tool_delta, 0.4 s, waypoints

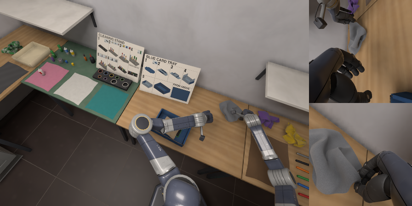R 672 925 427, 15 99 1, 54 -9 84, 0, tips 15 43 123, 21 57 125, 4 56 125, -12 51 122, -27 53 110. L 352 859 382, -7 91 41, -99 0 -15, 40, tips 15 -19 125, 21 -74 125, 4 -75 125, -12 -76 122, -27 -77 109. Base. Camera 1004, 4 86 50, 100 -5 0

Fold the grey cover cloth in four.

R478461459499500494500t502514494i500490496m500496499r500500500l500500500 L500500500500500500499t500500500i500499500m500499500r500500500l500499500 B500500500
